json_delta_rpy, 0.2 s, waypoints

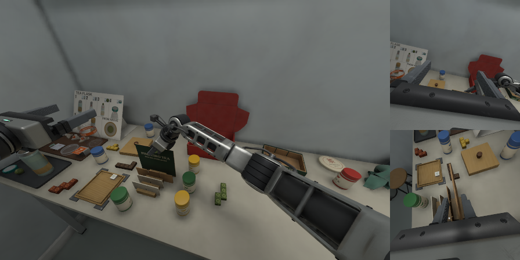R 572 118 963, 25 60 -76, 92 -38 0, 30. L 477 274 1207, 95 -31 -7, -32 -95 -3, 110. Base. Camera 128 -11 1359, 82 -11 -56, -13 -99 0

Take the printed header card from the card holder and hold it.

{"right": {"position": {"x": -0.1, "y": -0.2, "z": 0.0}, "rotation": {"roll": 0.0, "pitch": 0.0, "yaw": -0.5}, "grip": 0.00}, "left": {"position": {"x": -0.5, "y": -0.2, "z": -0.3}}}
